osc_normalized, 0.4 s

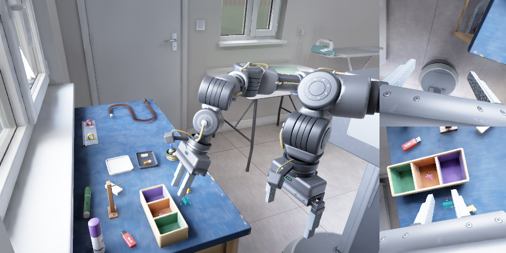R 747 -165 67, 42 -1 -91, -2 -100 0, 37. L 579 75 107, 0 0 -100, 0 -100 0, 110. Camera 990 387 545, -40 -81 -43, -90 44 1

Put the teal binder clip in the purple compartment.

[-0.022, -0.011, -0.194, 0.001, 0.036, -0.023, 0.34, 0.000, 0.000, 0.000, 0.000, 0.000, 0.000, -1.00]
